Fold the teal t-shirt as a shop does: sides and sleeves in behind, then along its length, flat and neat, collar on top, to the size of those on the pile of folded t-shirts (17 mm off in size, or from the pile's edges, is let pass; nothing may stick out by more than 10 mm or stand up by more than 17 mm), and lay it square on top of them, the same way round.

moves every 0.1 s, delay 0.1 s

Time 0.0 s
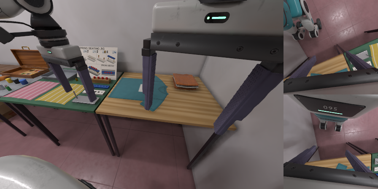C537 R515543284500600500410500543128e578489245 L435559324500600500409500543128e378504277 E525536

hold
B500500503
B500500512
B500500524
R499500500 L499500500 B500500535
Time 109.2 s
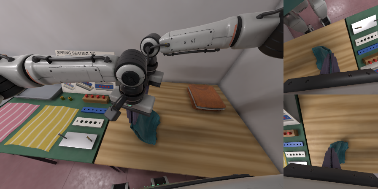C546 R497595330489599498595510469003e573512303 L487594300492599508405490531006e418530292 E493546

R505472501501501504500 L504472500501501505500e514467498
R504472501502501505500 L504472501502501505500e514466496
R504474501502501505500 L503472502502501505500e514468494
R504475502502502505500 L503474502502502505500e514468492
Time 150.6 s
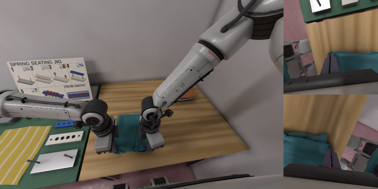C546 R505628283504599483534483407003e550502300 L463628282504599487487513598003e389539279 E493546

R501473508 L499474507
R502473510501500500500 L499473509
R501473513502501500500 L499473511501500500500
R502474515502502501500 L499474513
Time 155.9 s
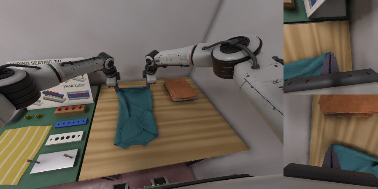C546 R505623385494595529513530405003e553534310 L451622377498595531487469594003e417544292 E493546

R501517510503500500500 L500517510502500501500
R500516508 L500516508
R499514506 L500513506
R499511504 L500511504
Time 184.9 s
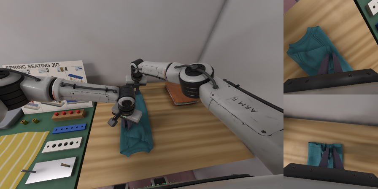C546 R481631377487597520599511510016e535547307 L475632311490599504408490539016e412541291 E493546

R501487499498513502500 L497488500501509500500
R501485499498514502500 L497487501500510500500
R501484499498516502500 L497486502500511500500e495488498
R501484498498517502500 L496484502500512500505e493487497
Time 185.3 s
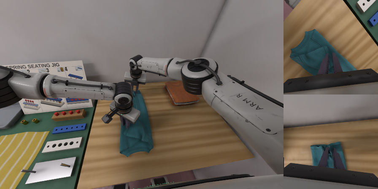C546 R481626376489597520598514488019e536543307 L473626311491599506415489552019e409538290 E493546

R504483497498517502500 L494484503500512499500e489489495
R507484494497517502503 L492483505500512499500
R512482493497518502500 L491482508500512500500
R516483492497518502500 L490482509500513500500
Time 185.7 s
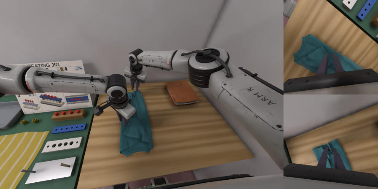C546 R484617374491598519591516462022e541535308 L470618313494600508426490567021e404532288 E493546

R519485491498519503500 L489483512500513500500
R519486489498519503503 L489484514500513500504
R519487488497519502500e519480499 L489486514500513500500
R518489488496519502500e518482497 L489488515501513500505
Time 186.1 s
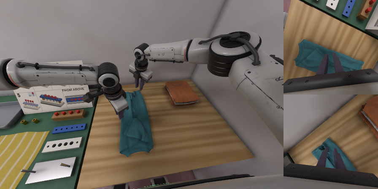C546 R492611370492598519575518437025e552526309 L465611319496600509441490580021e400530285 E493546

R517491488497519503500e518485498 L490490516501513500500
R516492487497519503500 L492492516500513500500
R515493486497518502500 L492493516500513500500
R515494486497518502503 L491494517501512499500
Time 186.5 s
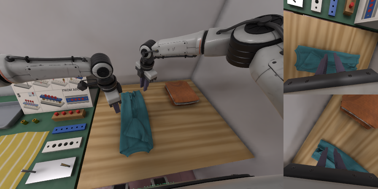C546 R499607364493598517554518418025e560520307 L461607326498599510458490590026e397529283 E493546

R514495486497517502500 L492495517501512499500
R513495486497516502504 L494496517500512500503
R512497487497516502500 L495497516500511500500
R511498488498515502500 L495498514501510500504
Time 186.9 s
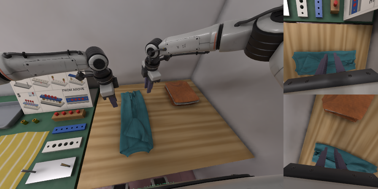C546 R505606358494599515530516406029e566515305 L458605333501599510475490596026e397530283 E493546

R509498490498514501500 L495498512501509500500e502498501
R507499492498512501500 L496498510501508500500
R504500495499507501500 L498499506501505500500
L499501502500502500500
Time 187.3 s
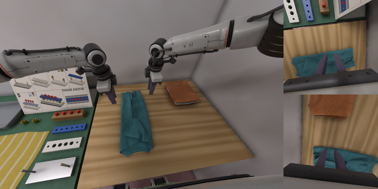C546 R508605355494599514513514402029e570513304 L456605337502599511486489598030e397529283 E493546

hold
hold
R499501502498499500500 L506500495499498500509
R498502504497498500503 L513500489499497500519
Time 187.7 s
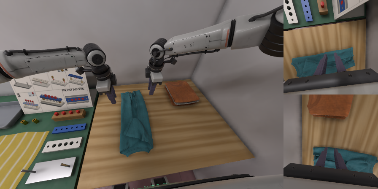C546 R508605355494599513514513402029e569514304 L457605337502599510486490598030e397529283 E493546

R497503507497497501500 L518501484498497500500
R496504509497496501500 L521503482498496501531
R495504510497496501500 L524505479498495501500
R495505510497496500500 L526507477498495500528
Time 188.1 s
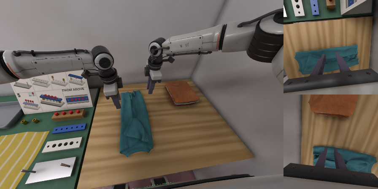C546 R506607358493599507519509402032e566518306 L466606329500600508480492598061e402529286 E493546

R495505510498496500500 L528509476498496500500e517500508
R495505510498497501500 L529511476497496500510e518500508
R495505510 L529512476497496500500
R495504509499499500500 L528514476498496500510
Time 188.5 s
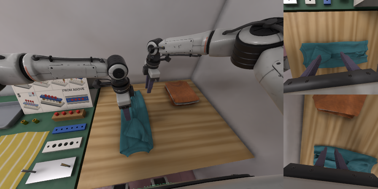C546 R504609363492600503523505403032e561523308 L479611318500600504474496596082e410530289 E493546

R496503507 L528518477498496500500
R498502506 L528523478498496500500
R499502503 L524526482
L518527486499499500500
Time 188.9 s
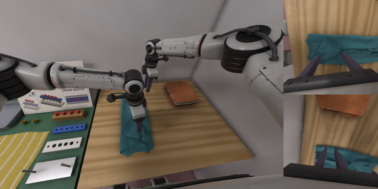C546 R503610365492600503524505403032e557526309 L490620309499600502469498595092e419536293 E493546

L511527492
L506525497e508511502
L503522499
L501517500
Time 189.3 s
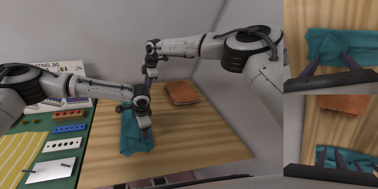C546 R503610365492600503524505403032e557525309 L494631307499600501468498595092e424541294 E493546

L500510500
hold
L500502498
L500502495
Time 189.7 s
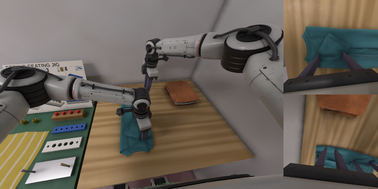C546 R503610365492600503524505403032e558525309 L494633307499600502468498595092e424542294 E493546

L501502492
L501502489
L501502486
L501502485
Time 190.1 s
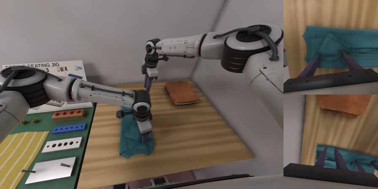C546 R503610365492600503524505403032e558525309 L495633303499600502468498595092e424542294 E493546

L501502487
L501502491
L500502494
hold
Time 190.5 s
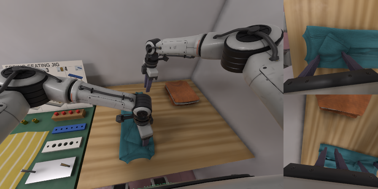C546 R503610365492600503524505403032e558525309 L495633299499600502468498595092e425542294 E493546

hold
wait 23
L500502496
L500502492
L501502488
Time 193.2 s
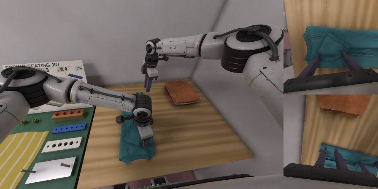C546 R503610365492600503524505403032e558525309 L496633298499600502468498595092e425542294 E493546

L501502486
L501502486
L501502485
L501502485e503499500
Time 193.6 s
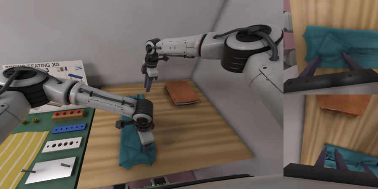C546 R503610365492600503524505403032e558525309 L496633292499600502468498595092e425542294 E493546

L501502485e502498501
L501502487
L500501490
L500502494
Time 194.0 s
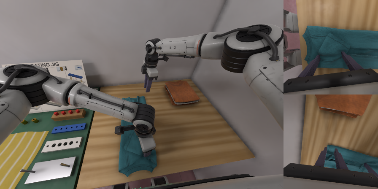C546 R503609365492600503524505403032e558525309 L497632288499600502468498595092e426541294 E493546

R500500500
hold
hold
L500497499
L499491499500500500496
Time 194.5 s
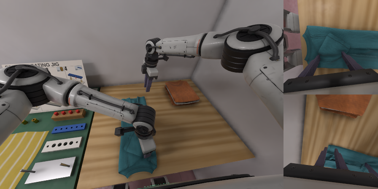C546 R503609365492600503524505403032e558525309 L497633287499600502468498595092e427541294 E493546

L498483501500501499500
L497477503500502499490
L494476506499502499500
L491478508499502499490
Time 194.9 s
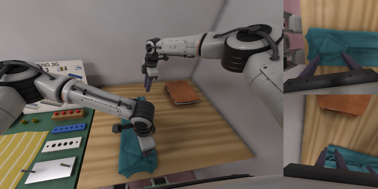C546 R503609365492600503524505403032e558525309 L496625288500600502470498595082e423536294 E493546

L487481513500503499500
L483485517500503499492
L477487523500503499500e473489492
L472488530500503499492
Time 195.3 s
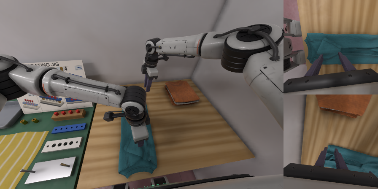C546 R503609365492600503524505403032e558525309 L489617294502600501474499597066e413532291 E493546

L469490535500503499500
L468492538500503499492
L471493540500503499500
R500500500 L475496541500504499493
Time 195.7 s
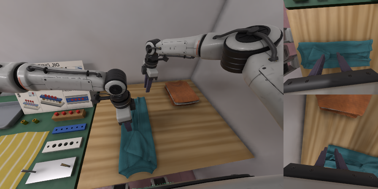C546 R503610365492600503524505403032e558526309 L476613310504600501478500598050e402532286 E493546

R498503499500501500500 L480499540
R496506498499501500500 L485502539501503500493e502501501
R495509497498501500500 L488504538501503499500
R493511497498501499500 L489506538501503499496
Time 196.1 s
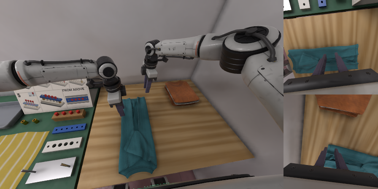C546 R502612365492600502523504403032e556527309 L467613327506600501483500599036e402534286 E493546

R492513497498502499500 L490509537
R492514496498502500500 L490510536501502500500
R493512496498501500500 L492510533
R493512496 L494511530
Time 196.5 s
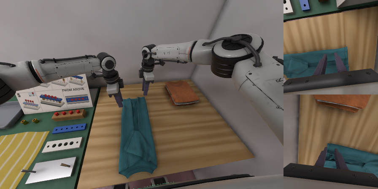C546 R499617363493600499521501402032e552531309 L463617343507600500487501599032e408539289 E493546

R493509497 L496511527
R495507498 L497509523
R498504499 L498505514
hold
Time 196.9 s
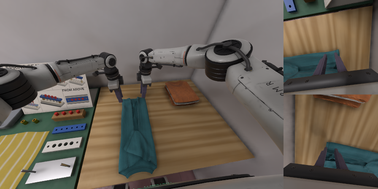C546 R496621362493600499521500402032e550533309 L461621354507600500487501599032e415543292 E493546

hold
hold
R501500504498502499500 L500500505498500501500
R502500507496504497500 L501501509495500501497
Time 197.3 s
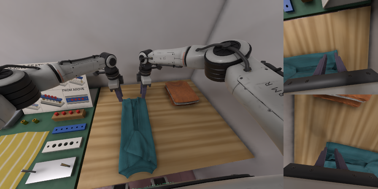C546 R496621362493600498520500402032e548534309 L461621355507600501487500599032e417543292 E493546

R502502509495504496500 L502501512494500501500
R502501509495504497500 L502501514495500502500
R501500507 L502500512497500501500
R502501506499501499500 L502500509
